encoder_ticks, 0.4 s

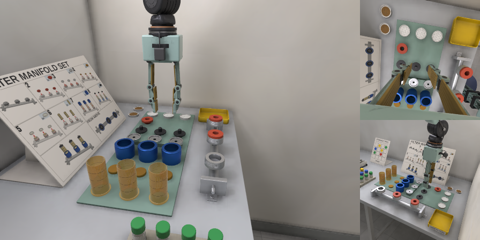R joints 31 47 95 0 40 58, 737 -427 112, -2 1 -100, -100 -1 2, 60. Torso joints 147. Camera 582 267 389, 13 -90 -43, -99 -15 2
2403,2579,3125,2051,2502,2708,60,147

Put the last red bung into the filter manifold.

2405,2655,2981,2050,2553,2707,60,147
